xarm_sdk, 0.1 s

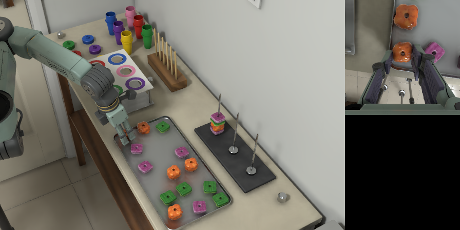R 555 100 34, 22 8 -97, 33 -94 0, 34. Base. Camera 421 -857 1049, 21 68 -70, 95 -30 -1
arm.set_servo_cartesian([555.0, 100.3, 33.9, -179.9, -13.8, 19.2])
arm.set_gripper_position(242)
base.move(0.0, 0.0, 0.0)

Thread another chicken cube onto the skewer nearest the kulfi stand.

arm.set_servo_cartesian([556.0, 100.0, 43.9, -179.9, -13.8, 19.2])
arm.set_gripper_position(219)
base.move(0.0, 0.1, 0.0)
